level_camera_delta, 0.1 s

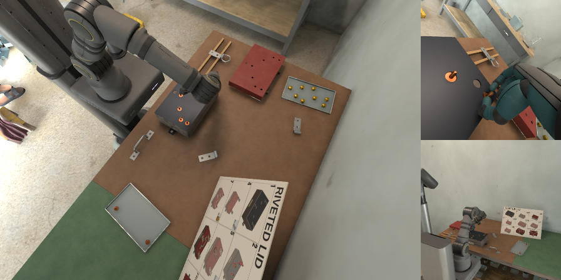R -1 629 444, 0 99 12, 28 -12 95, 7, tips 14 26 91, 15 53 92, 5 37 61. Base. Camera 702, -1 94 35, 100 1 0

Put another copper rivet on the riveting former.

R502499500500500500499t500501500i500499499m500500502
